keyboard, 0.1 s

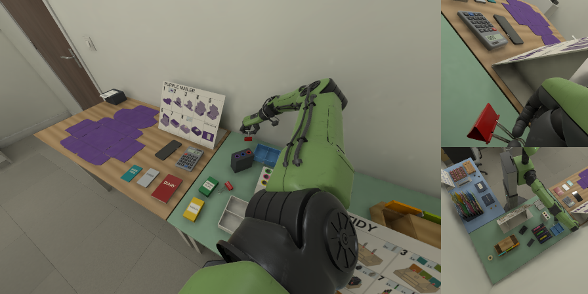R 155 541 628, 2 99 13, -98 0 18, 0, tips 17 35 106, 19 56 108, 6 44 67, -10 41 59. Base. Head -49 46. Camera 622, 0 72 70, 100 0 0

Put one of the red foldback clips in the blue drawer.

> a1 r14 w2 k1
